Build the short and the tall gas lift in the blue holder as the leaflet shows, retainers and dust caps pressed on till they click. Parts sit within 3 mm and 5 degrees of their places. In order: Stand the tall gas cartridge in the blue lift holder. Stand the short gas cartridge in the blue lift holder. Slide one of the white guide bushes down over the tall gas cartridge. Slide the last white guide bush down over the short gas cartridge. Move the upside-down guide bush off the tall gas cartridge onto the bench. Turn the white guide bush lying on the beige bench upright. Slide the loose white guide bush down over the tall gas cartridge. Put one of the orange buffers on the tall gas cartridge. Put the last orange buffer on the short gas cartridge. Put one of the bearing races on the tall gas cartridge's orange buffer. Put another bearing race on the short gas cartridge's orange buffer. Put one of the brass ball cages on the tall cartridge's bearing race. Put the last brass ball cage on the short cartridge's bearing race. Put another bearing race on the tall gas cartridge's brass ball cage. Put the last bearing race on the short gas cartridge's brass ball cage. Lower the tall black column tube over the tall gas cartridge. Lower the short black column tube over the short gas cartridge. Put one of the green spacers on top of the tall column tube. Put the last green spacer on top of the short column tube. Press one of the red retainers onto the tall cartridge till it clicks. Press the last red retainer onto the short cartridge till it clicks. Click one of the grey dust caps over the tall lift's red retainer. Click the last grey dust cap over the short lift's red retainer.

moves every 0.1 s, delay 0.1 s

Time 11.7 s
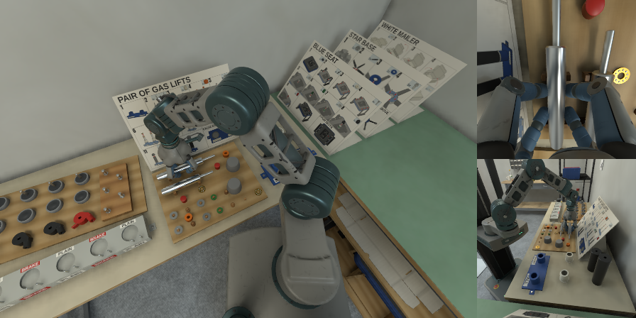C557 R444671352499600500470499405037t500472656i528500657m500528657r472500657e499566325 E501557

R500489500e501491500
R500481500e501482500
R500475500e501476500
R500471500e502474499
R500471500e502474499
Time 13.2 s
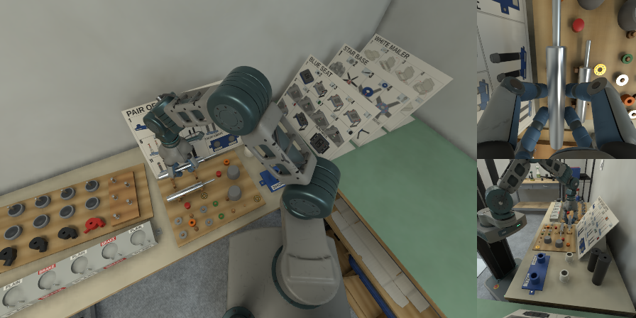C557 R448668352502600501470502405037t500472656i528500657m500528657r472500657e500565324 E501557

R548482505508500485500
R551486506509501483500
R552488506509501482500
R550490505508500481500
R549491505508500481500
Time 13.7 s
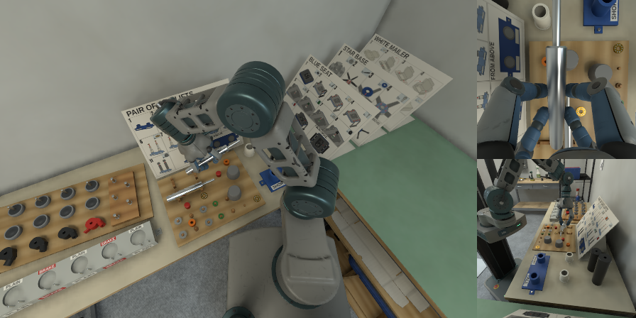C557 R476660356533593517473526407037t500472656i528500657m500528657r472500657e505558317 E501557

R548492505509501481500t500520491i465500479m500465479
R547492505510501481500
R547493505509500481500
R547494505509500481500
R547495506509501481500
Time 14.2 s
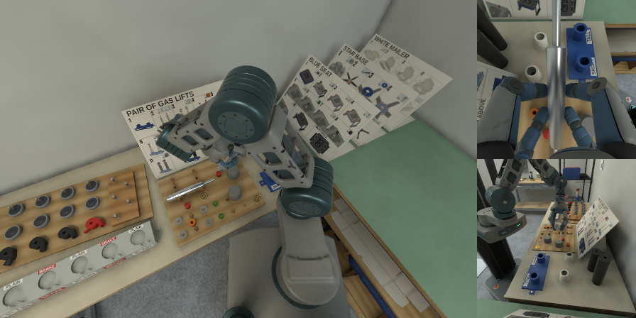C557 R499656360557577528483545412037t500472656i528500657m500528657r472500657e502559315 E501557

R547494506509501481500
R548495506509500481500e487514501
R548495506509500481500e487519503
R549495506509501481500
R550496506509501482500
